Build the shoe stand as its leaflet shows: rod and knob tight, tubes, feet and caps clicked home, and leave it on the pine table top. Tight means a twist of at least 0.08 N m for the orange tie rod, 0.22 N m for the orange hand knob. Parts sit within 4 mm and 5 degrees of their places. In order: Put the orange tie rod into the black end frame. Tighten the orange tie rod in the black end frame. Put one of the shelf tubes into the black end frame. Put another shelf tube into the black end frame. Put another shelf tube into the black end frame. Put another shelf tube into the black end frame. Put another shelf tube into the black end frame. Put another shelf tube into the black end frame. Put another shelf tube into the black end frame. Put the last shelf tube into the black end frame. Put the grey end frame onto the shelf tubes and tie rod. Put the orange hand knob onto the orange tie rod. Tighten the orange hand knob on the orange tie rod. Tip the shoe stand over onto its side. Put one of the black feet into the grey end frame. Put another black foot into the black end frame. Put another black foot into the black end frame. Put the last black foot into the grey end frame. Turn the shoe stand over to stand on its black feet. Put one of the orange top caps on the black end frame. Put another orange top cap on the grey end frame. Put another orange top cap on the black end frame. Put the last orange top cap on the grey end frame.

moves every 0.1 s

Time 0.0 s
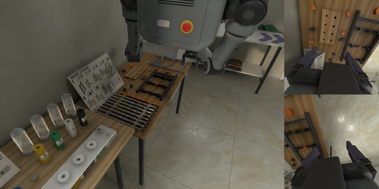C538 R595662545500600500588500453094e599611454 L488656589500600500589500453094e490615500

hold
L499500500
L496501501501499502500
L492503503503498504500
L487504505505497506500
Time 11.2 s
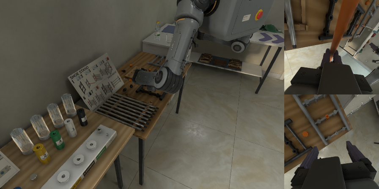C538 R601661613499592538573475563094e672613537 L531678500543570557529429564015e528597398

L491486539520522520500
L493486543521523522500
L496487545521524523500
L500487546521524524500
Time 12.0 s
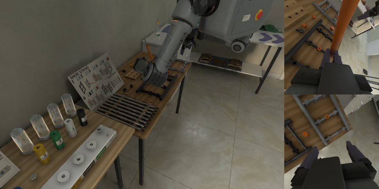C538 R601661613499592538573475563094e673613537 L531668537542558570589458481015e516604420

L509493541521517525500
L508498533517513520500
L506503524513510515500
L504507513508506509500
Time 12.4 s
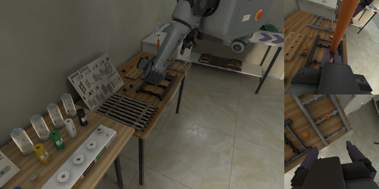C538 R601661613499592538573475563094e672613537 L535667553540551576589497454015e516607429

L502508506503502504500
L500505501501500501500
L500502500
L500500500500500500500
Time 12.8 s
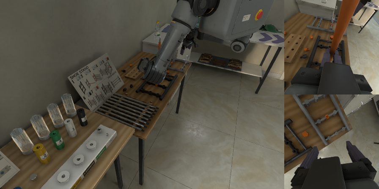C538 R601661613499592538573475563094e672613537 L536669554540550577589500454015e517607431

L500500500
hold
hold
hold
L499503499
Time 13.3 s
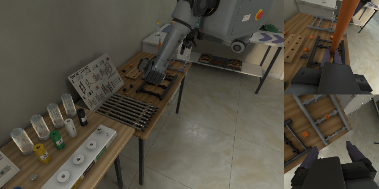C538 R601661613499592538573475563094e672613537 L535669554540550577589500454015e517607431

L498507499500501500500
L499510500
L500510501
L500507500
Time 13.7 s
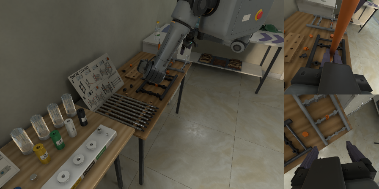C538 R600661613499592538573475563094e672613537 L535673554541550576588500453015e517608433

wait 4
L500500500500500500515
hold
hold
hold
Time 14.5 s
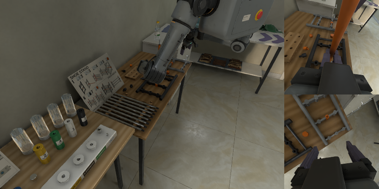C538 R601661613499592538573475563094e672613537 L535674554541550576588500453015e517608433

hold
hold
hold
hold
L494497488
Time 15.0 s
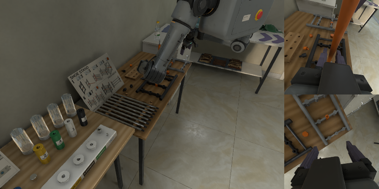C538 R601661613499592538573475563094e672613537 L535674554541550576588500453030e517608433

L487494475500500500506
L482489462
L480482456499500500500
L486473460498500501500
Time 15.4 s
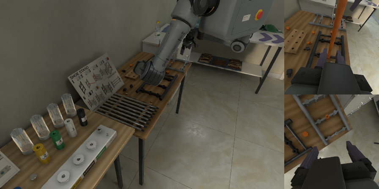C538 R601661613499592538573475563094e672613537 L528669539541551576588500453036e512601419

L494465469497500502500
L506457483495500502500
L515451494492500503500
L520450503489500505500
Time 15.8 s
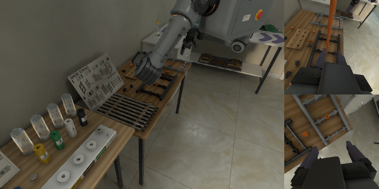C538 R601661613499592538573475563094e672613537 L529650530538559571588499453036e507591407

L521454507486500507500
L517462507485500508500
L512470506485501507500
L507479505487501506500
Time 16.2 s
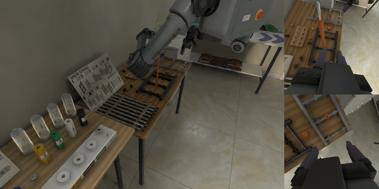C538 R601661613499592538573475563094e672613537 L537633532530577557589499453036e497590421

L503487504491500505500e484499540
L501494501495500502500
hold
hold
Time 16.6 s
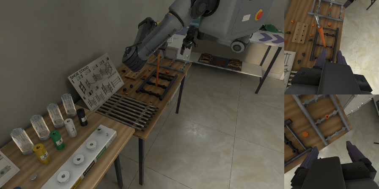C538 R600661613499592538573475563094e672613537 L537629533527582550589500454036e493590432

hold
hold
L501500501
L503499503
L505497504501501500500e497498505
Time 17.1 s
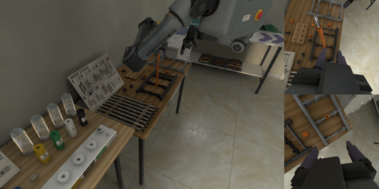C538 R601661613499592538573475563094e672613537 L538629533527582550589499453036e493590433

L507495506501502499500e494495508
L509493507501502498500e493495512
L512492509501502498500e493495514
L514492509501503498500e492493516
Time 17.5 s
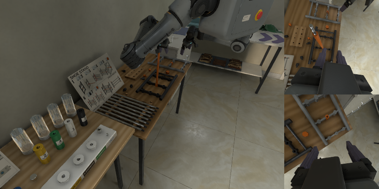C538 R601661613499592538573475563094e672613537 L542626536530581550587498451036e490588438

L516491510501503498500e491492518
L517490510501503498500e490490520
L517490509500504498500e489487522
L516490508500504499500e488485523
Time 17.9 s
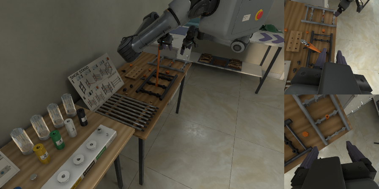C538 R601661613499592538573475563094e673613537 L550622541535580549584496446036e486584447

L516491506500504499500e488483523
L515493504499504499500e488480522
L512493503498503500500e488477523
L510495502498503501500e489475522
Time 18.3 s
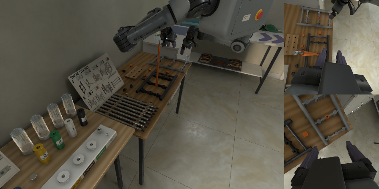C538 R600661613499592538573475563094e672613537 L556619543538580546581495442036e481575457

L508497500497502501500e489473521
L504498498496502501500e489471519
L500499497496501502500e490470517
L496500496496500503500e492469516
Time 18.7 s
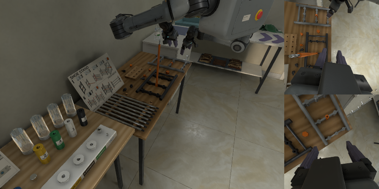C538 R601661613499592538573475563094e672613537 L558618542537583542580494440036e476562466

L493501496496500504500e493468514
L490502496496499504500e494467512
L487502495496498504500e495467509
L485502494495497504500e495468507
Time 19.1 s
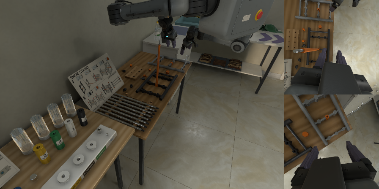C538 R601661613499592538573475563094e672613537 L555618541532587537581495442036e473548471

L484501495496497504500e497471505
L483501496496497504500e498474504
L482500496497496504500e499475502
L483500496497496503500e498476501
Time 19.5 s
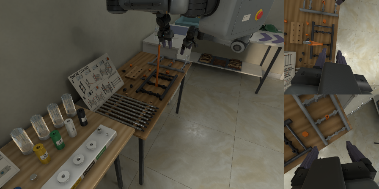C538 R601661613499592538573475563094e672613537 L546619538523591533585497447036e472536473

L484500496497496503500e500479502
L486499497498496503500e500484501
Re500499500 L489499498499497502500e500486500
L491500498499498502500e501490501
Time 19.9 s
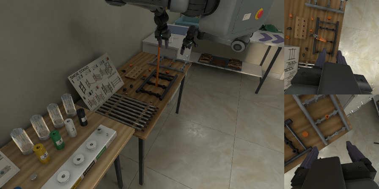C538 R601660613499592538573475563094e673612537 L541618537518593532587499452036e472528472

L493500498e501493500
L496499499499499500500
hold
hold
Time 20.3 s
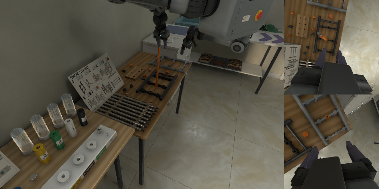C538 R601661613499592538573475563094e672613537 L538618536517594531588499453036e472526472

R499502499500500500460 L500499501
R492510491499499501460 L500492504497500502500
R483519481498499502460 L499483508493500504500
R474529472497498503460 L497472515490500506500
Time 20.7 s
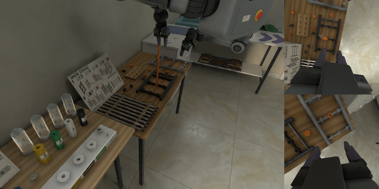C538 R597665609497593537573477564073e672613536 L538615538514596526588500453036e474522477

R468537466496496503467 L495467520487500507500
R465540462495494504500 L495469522487500507500
R464540462494491505500 L495476523488500507500e525475534
R465539460494488505500 L496491519491500505500e522486529
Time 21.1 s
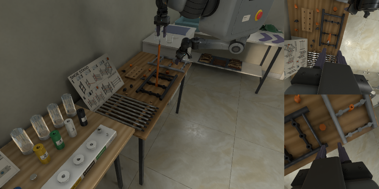C538 R582682593489595529568486572040e666614535 L536602548504600508588500453036e485510492

R465537460494486506500 L497507515494500503500e517497523
R467534461494484506500 L497523510496500502500e511510519
R471529465494485506500 L498531506498500502500e507517516
R481520478496490504500 L499527503499500501500
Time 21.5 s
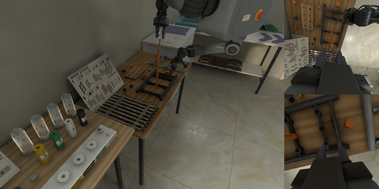C538 R567698576475595517551498586040e658615532 L535610552500600500588500453036e490513501

R490513490498495502500 L500516501
R496506497500498501500 L500507501
L500502500
hold
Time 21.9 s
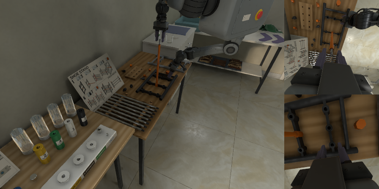C538 R564701573473595515546500589040e656615532 L535614553500600500588500453036e491515502

R500500501
hold
hold
hold
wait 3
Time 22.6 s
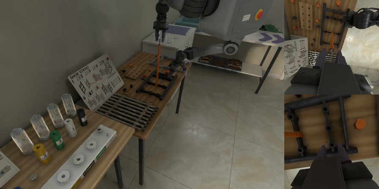C538 R564701574473595515547500588040e656615532 L535614553500600500589500453036e491515502

R497510501 L500511499
R494519503 L500521499
R493520503 L499522499
R495517503 L500518500
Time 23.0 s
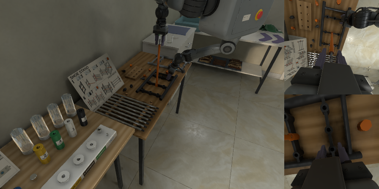C538 R562708575473595515547500588040e650614534 L534622553500600500589500454036e491520503

R497512502 L500514500
R498508501499500501460 L500509500500500500473
R498504500 L500505500
R500502500500500500500
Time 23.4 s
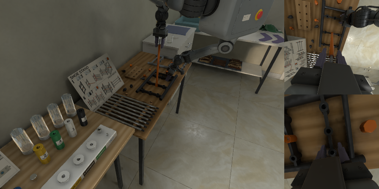C538 R561712575472595514547501588040e647614535 L534626553500600500589500453028e491523504

L500501500
R500500500
hold
hold
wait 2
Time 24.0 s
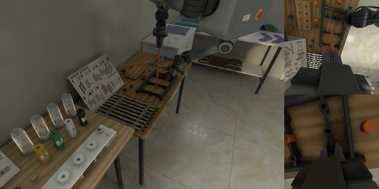C538 R561712575472595514547500588025e647614535 L534626553500600500589500453015e491523504

L500500500500525500500e502492501
L500500500500549500500
L500500500500557500500e506485503
L500500500500558500500
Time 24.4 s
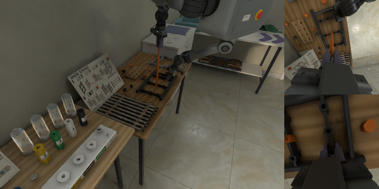C538 R561712575472595514547500588025e647614535 L534626553500600500548500412015e492518505

L500500501501558500500e507485503
L501500501501558500500
L501500501501558500500
L500500500501557500500e508486503
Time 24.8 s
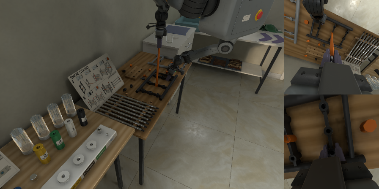C538 R561712575472595514547500588025e647614535 L534626553500600500462500408015e496512506

L500500500501558500500e503494501
L501500500501558500500
L500500500501558500500e499501499
L501500501501558500500e498501499
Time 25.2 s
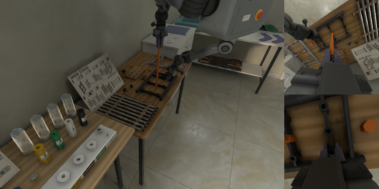C538 R561712575472595514547500588025e647614535 L535626552500600500408500461015e497510507

L500500501501557499500e499500499
L500500501501557499500e497502498
L501500500501558499500e498501498
L501500500501558499500e499500499
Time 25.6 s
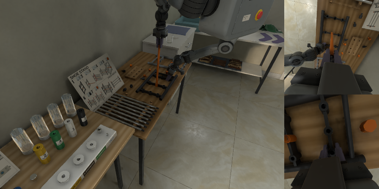C538 R561712575472595514547500588025e647614535 L534626553500600500417500556015e497510507

L500500500501558499500e499500499
L500500500501558499500e497503498
L500500500500558499500
L500500500500558499510e500501500
